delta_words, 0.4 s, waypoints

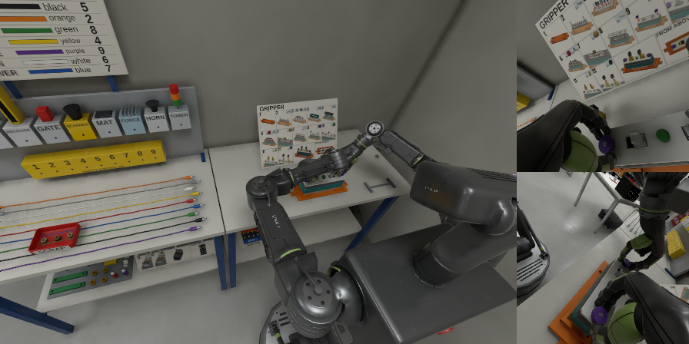R 422 721 708, 1 100 1, -90 1 -43, 23, tips 15 27 125, 24 65 125, 6 65 125, -10 40 66, -22 39 60. L 256 720 661, 1 100 -1, 59 -1 -80, 25, tips 15 -26 124, 24 -65 125, 6 -65 125, -10 -40 66, -22 -39 60. Base. Camera 815, 5 72 69, 100 -7 0

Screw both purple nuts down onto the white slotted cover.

R up 1 cw 11 close 17t501516495i499493498m500493497r500500498l500500498 L away 1 cw 11 close 4t500500501i500507500m501502500r500500500l500500500
